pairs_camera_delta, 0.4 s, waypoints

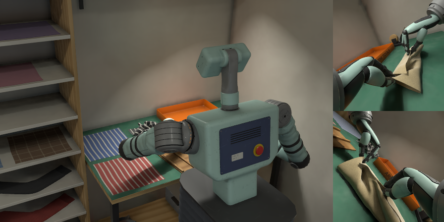R 249 126 1943, -29 68 67, -60 -67 43, 0, tips 13 33 105, 19 41 105, 4 36 104. L 137 149 1923, 47 76 45, -27 61 -74, 0, tips 13 -33 105, 18 -42 105, 4 -38 105. Base. Camera 1013, 2 -90 -44

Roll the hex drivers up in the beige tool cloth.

R: position x=+0 y=+0 z=+0 thumb thumb_x=+3 thumb_y=+27 thumb_z=-13 index index_x=-4 index_y=-18 index_z=-10 middle middle_x=+0 middle_y=-8 middle_z=-5 | L: position x=+0 y=+0 z=+0 grip=+21 thumb thumb_x=+0 thumb_y=+11 thumb_z=-1 index index_x=-1 index_y=-17 index_z=+0 middle middle_x=-1 middle_y=-18 middle_z=-1
